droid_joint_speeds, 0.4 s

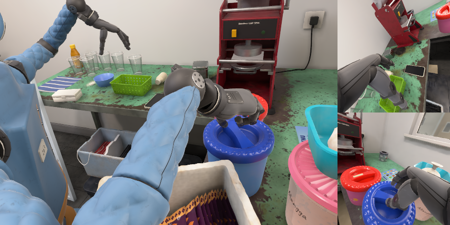R joints 103 64 -80 110 -120 60 -105, 635 -285 214, 28 33 -90, 94 -27 19, 40, tips 17 19 124, 26 76 124, 6 76 124, -13 40 66. L joints 99 72 -50 119 82 -97 42, 485 358 283, 0 0 -100, -100 0 0, 96, tips 17 13 122, 29 -106 123, 6 -107 125, -18 -107 121. Torso joints 250. Camera 325 -661 531, 30 81 -51, 91 -40 -11

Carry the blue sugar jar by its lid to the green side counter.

[-0.18, 0.03, -0.05, 0.01, -0.19, -0.16, 0.09, 0.78, 0.001, 0.017, -0.004, -0.002, -0.009, -0.001, 0.000, -0.009, -0.001, 0.000, 0.002, -0.003, 0.00, 0.00, 0.00, 0.00, 0.00, 0.00, 0.00, 0.00, 0.000, 0.000, 0.000, 0.000, 0.000, 0.000, 0.000, 0.000, 0.000, 0.000, 0.000, 0.000, 0.000]
